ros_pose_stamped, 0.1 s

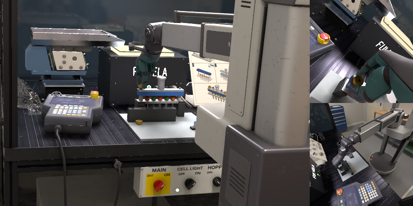R 856 143 132, 0 0 -100, 100 0 0, 2, tips 11 32 122, 20 63 123, 6 34 80, -8 30 74, -17 32 65. Base. Camera -930 640 509, 93 -29 -23, -28 -96 6
pose: {position: {x: 0.8556, y: 0.1434, z: 0.1320}, orientation: {x: -0.706, y: -0.708, z: 0.001, w: 0.001}}
gripper: {position: 0.0019}
thumb: {thumb_x: 0.0106, thumb_y: 0.0318, thumb_z: 0.1224}
index: {index_x: 0.0204, index_y: 0.0630, index_z: 0.1226}
middle: {middle_x: 0.0060, middle_y: 0.0344, middle_z: 0.0803}
ring: {ring_x: -0.0077, ring_y: 0.0300, ring_z: 0.0741}
little: {little_x: -0.0173, little_y: 0.0320, little_z: 0.0646}
base: {forward: 0.0000, left: 0.0000, turn_left: 0.000}

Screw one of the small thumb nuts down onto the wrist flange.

pose: {position: {x: 0.8557, y: 0.1437, z: 0.1322}, orientation: {x: -0.706, y: -0.708, z: 0.000, w: 0.001}}
gripper: {position: 0.0000}
thumb: {thumb_x: 0.0196, thumb_y: 0.0474, thumb_z: 0.1166}
index: {index_x: 0.0174, index_y: 0.0490, index_z: 0.1186}
middle: {middle_x: 0.0059, middle_y: 0.0345, middle_z: 0.0805}
ring: {ring_x: -0.0077, ring_y: 0.0300, ring_z: 0.0742}
little: {little_x: -0.0172, little_y: 0.0321, little_z: 0.0641}
base: {forward: 0.0001, left: 0.0000, turn_left: 0.000}
